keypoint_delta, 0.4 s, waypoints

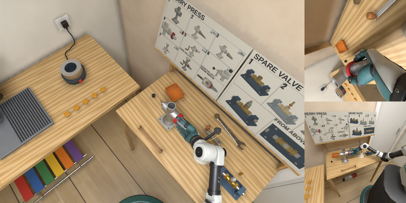R 134 984 404, -67 -1 75, 32 90 29, 53, tips 16 15 125, 21 82 126, 4 84 126, -13 80 122, -27 82 109. Base. Camera 1968, 0 89 46, 100 0 0

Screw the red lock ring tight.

R500506501541511536458484462t500518497i499488499m500489499r500495500l500495500 B500500500
